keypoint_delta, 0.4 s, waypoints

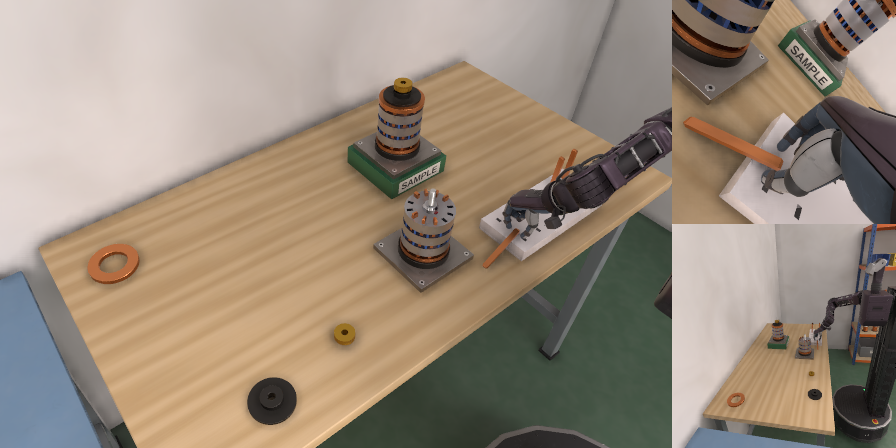R 373 838 794, 0 100 0, -65 0 76, 13, tips 13 21 105, 13 57 106, 5 36 63, -8 34 55, -18 33 50. Base. Camera 891, 0 72 69, 100 0 0

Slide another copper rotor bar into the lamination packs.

R501507499496501504502501498t500503500i500499500m499500500r500500501l500500500 B500500500
